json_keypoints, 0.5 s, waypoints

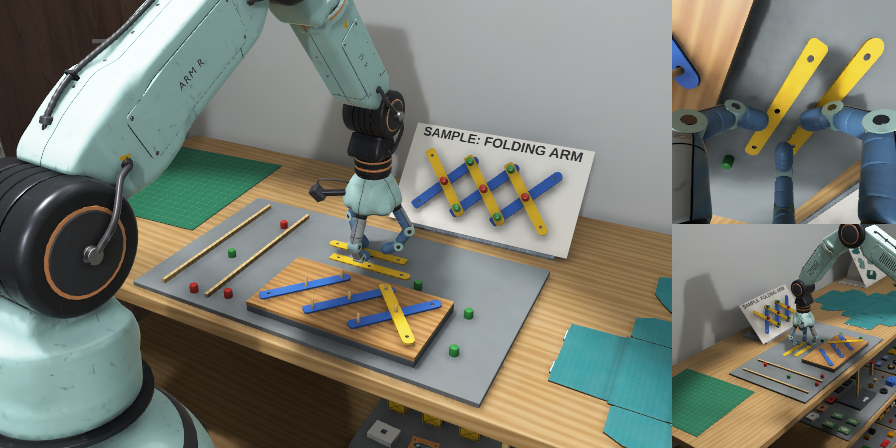R 545 -36 34, 0 0 -100, 100 -1 0, 31, tips 0 -24 133, 20 12 132, -20 12 132. Base. Camera -335 -472 618, 76 44 -47, 49 -87 -1
{"arm": {"points": [544.7, -36.7, 153.6, 519.0, -36.1, 33.6, 570.4, -36.5, 33.6], "thumb": [0.0, -23.9, 132.5], "index": [20.5, 12.2, 132.5], "middle": [-20.4, 11.7, 132.4]}, "base": [0.0, 0.0, 0.000]}

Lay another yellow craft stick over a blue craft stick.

{"arm": {"points": [543.2, -36.3, 128.6, 517.3, -35.5, 8.7, 568.8, -36.5, 8.6], "thumb": [0.0, -23.8, 132.5], "index": [20.3, 12.3, 132.8], "middle": [-20.7, 11.7, 132.6]}, "base": [-0.1, -0.2, 0.000]}
